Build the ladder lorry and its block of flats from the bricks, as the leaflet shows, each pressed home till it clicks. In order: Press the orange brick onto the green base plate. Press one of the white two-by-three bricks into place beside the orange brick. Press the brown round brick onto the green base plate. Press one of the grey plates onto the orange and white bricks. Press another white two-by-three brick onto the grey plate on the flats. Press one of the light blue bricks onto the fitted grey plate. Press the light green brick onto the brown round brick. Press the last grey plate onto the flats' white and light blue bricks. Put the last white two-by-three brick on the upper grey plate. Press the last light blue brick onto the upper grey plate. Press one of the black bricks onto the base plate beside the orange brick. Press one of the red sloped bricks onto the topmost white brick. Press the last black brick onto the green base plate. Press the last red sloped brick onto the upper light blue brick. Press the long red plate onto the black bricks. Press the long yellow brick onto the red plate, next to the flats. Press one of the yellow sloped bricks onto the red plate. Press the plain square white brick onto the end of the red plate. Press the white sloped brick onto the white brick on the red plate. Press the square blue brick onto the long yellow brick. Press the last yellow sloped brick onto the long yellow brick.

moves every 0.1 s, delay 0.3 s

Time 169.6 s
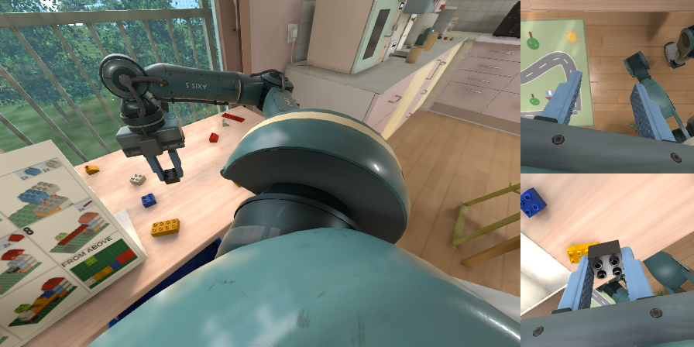C544 R447576324503600491595500532030e509541363 L401556214500600500586500551055e416508141 E429545

B499499501
B498496502
B495492503
B492488504
B489484505
B486480507
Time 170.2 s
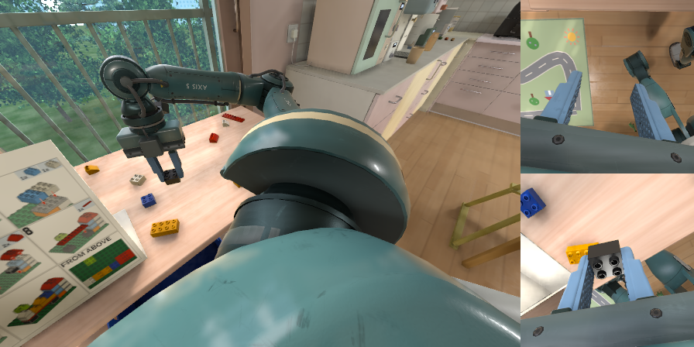C544 R447576324503600491595500532030e509541363 L401556214500600500586500551055e416508142 E429545

B484477509
B481473510
B480470511
B478467512
B477466513
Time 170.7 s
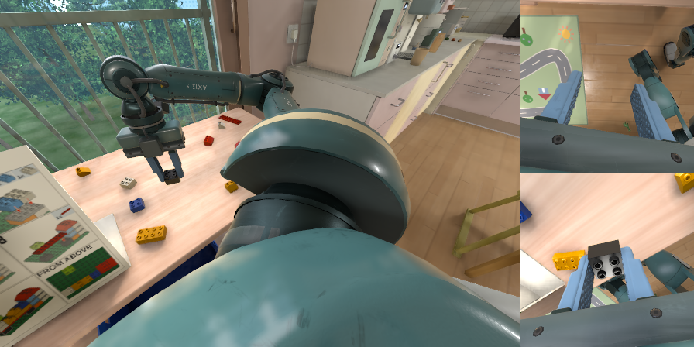C544 R447576324503600491595500532030e509541363 L401556214500600500586500551055e416508142 E429545

B475463514
B474461514
B473460514
B473460515
B473460515
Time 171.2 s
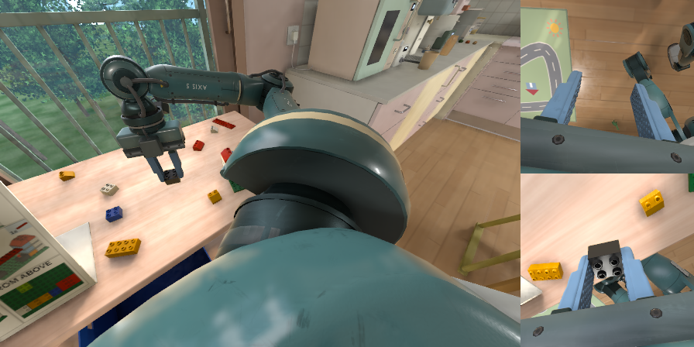C544 R447576324503600491595500532030e509541363 L401556214500600500586500551055e416508142 E429545

B473460515
B473460514
B474461514
B475463513
B476466513
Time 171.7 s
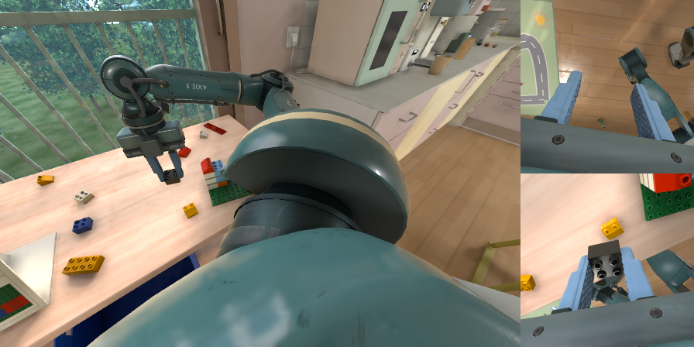C544 R447576324503600491595500532030e509541363 L401556214500600500586500551055e416508141 E429545

B478468512
B480470511
B482473510
B484477509
B487481507
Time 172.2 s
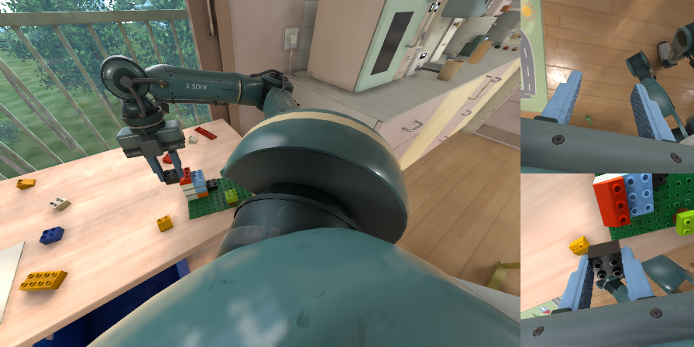C544 R447576324503600491595500532030e509541363 L401556214500600500586500551055e416508141 E429545

B489484506
B492488504
B494492503
hold
hold
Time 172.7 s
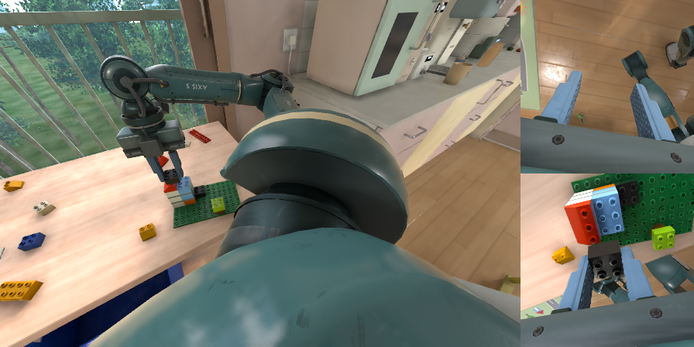C544 R447576324503600491595500532030e509541363 L401556214500600500586500551055e415508141 E429545

hold
hold
hold
R507504504499500500500
R514510509498500499500
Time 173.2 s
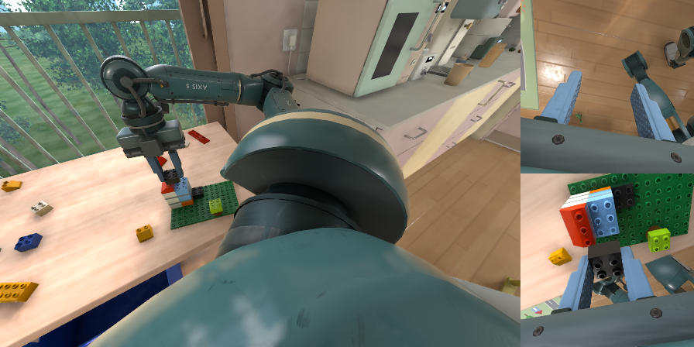C544 R447576324503600491595500532030e509541363 L401556214500600500586500551055e416508142 E429545

R524516515497501499500
R530520518496501499500
R535524522495500499500
R538527524494500498500
R536527522495501498500
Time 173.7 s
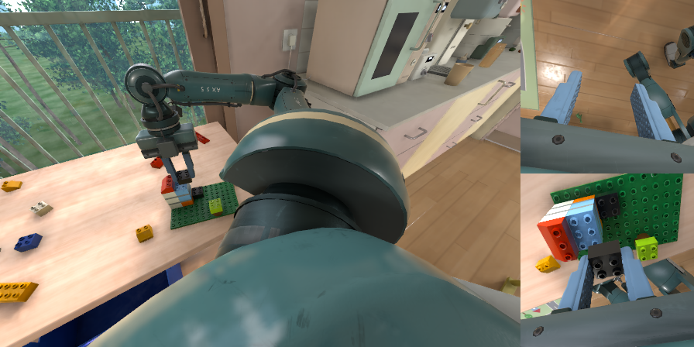C544 R456582330504599487595500531030e523540363 L401556214500600500586500551055e416508141 E429545

R532526520496501498500
R525522515497500499500
R518518511497500499500
R511512507
R505509504
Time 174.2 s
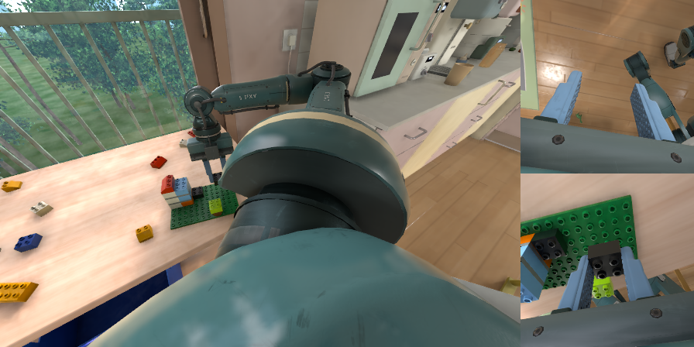C544 R473595340507597478595500531030e543534358 L401556214500600500586500551055e416508141 E429545

R502506501
R500505500
R500504500
hold
R500501500
